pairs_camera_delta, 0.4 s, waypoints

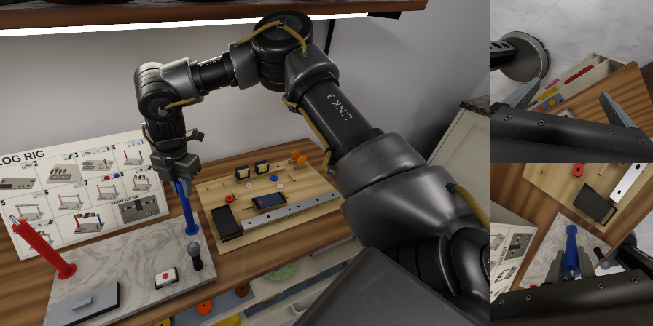R -168 76 599, 0 78 62, 93 22 -28, 23. L -511 370 160, 0 79 62, -91 -26 33, 110. Base. Head -38 38. Camera 624, 0 -78 -62

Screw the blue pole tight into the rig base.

R: position x=+0 y=+0 z=+0 rotation rx=+0.0 ry=+43.4 rz=+34.3 grip=-5 | L: position x=+0 y=+0 z=+0 | base forward=+0 left=+0 turn_left=+0.0
